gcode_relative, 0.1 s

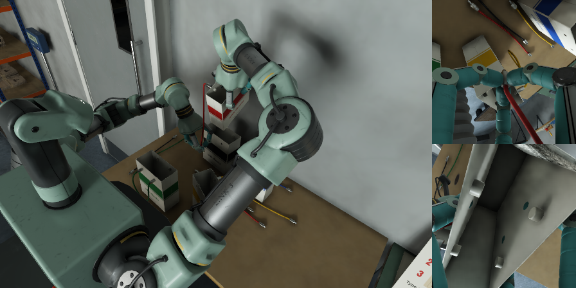R 562 1 1340, 42 21 -88, 2 -97 -22, 64, tips 0 -50 146, 29 18 144, -27 23 145. L 513 73 1093, 12 -44 -89, 94 -25 25, 7, tips 0 12 132, 9 -5 131, -10 -6 132. Base. Camera -44 -408 1801, 59 44 -68, 64 -76 6

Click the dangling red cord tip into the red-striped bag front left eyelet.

T1 G91 G1 X0.0 Y0.0 Z0.0 A0.0 B0.0 C0.0 S48.0
T2 G91 G1 X0.0 Y0.0 Z0.0 A0.0 B0.0 C0.0 S0.0
